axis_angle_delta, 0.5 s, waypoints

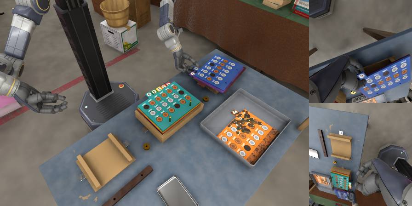R 536 -353 213, 49 85 -20, -10 -18 -98, 19, tips 15 30 124, 24 64 125, 6 64 125, -10 40 66, -22 40 59. L 623 276 48, 92 31 -26, 24 8 97, 19, tips 15 -30 124, 23 -64 125, 6 -64 125, -10 -40 66, -22 -39 59. Base. Camera 1064 -380 727, -47 40 -79, 66 75 -2

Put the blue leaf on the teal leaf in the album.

right position: 0.0 0.0 0.0; gripper: 1.9; thumb: 0.0 0.0 0.0; index: 0.0 0.1 0.0; middle: 0.0 0.0 -0.1; ring: 0.0 0.0 0.0; little: 0.0 0.0 0.0
left position: 0.3 0.0 0.1; rotation: 0.34 -0.94 -0.04 2.3; gripper: 1.0; thumb: 0.0 -0.5 0.0; index: 0.1 0.4 0.0; middle: 0.0 0.4 0.0; little: 0.0 0.0 0.0
base: 0.0 0.0 0.0
